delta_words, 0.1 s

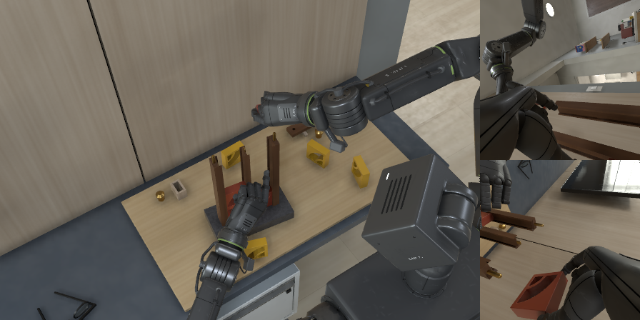R 19 911 801, -18 58 79, -97 0 -23, 38, tips 13 4 104, 12 73 105, 5 37 57, -8 35 51, -18 34 46. L -29 1092 736, -6 14 99, -70 70 -14, 60, tips 12 10 103, 12 -88 104, 5 -36 62, -9 -34 55, -18 -33 50. Base. Camera 1304, -4 80 59, 100 5 0

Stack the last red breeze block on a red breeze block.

R left 23 down 6 near 10 tipaway 8 ccw 8 tipleft 2 close 15t500506500i501494500m500500500r500500499l500500500 L right 0 tipaway 0 close 1t500500500i500500500m500500500r500500499l500500500 B500500500
